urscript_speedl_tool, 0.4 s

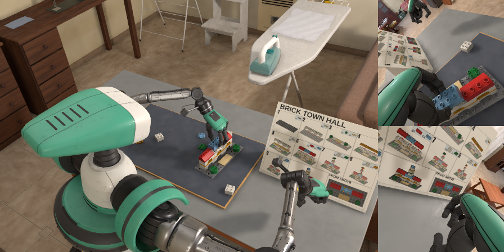R 334 1046 807, 0 100 1, 88 -1 48, 19, tips 17 23 106, 17 70 108, 6 43 74, -10 40 66, -21 39 60. L 33 1048 1144, 0 100 0, -75 0 67, 26, tips 16 -27 124, 23 -69 125, 6 -68 125, -10 -43 56, -22 -41 51. Base. Camera 1148, -5 64 77, 100 8 0

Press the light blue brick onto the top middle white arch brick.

speedl(in_tool([0.000, 0.000, 0.000, 0.00, 0.00, 0.00]), a=5) # right
rq_move(205) # right
set_thumb([0.000, 0.000, 0.000]) # right
set_index([0.000, 0.000, 0.000]) # right
set_middle([0.000, 0.000, 0.000]) # right
set_ring([0.000, 0.000, 0.000]) # right
set_little([0.000, 0.000, 0.000]) # right
speedl(in_tool([0.001, 0.001, 0.027, 0.02, -0.07, 0.02]), a=5) # left
rq_move(225) # left
set_thumb([0.000, 0.000, 0.000]) # left
set_index([0.000, 0.000, 0.000]) # left
set_middle([0.000, 0.000, 0.000]) # left
set_ring([0.000, 0.000, 0.000]) # left
set_little([0.000, 0.000, 0.000]) # left
set_base([0.000, 0.000, 0.000])
